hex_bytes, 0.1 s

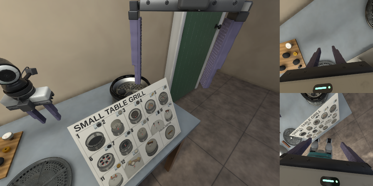R 66 134 211, 0 100 0, 99 0 -10, 128. L -392 416 330, -3 99 15, 96 -1 27, 49. Base. Camera 552, 0 63 77, 100 0 0

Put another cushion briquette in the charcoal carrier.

8008008008008008000007A36A38208097E57BB9DB800800800
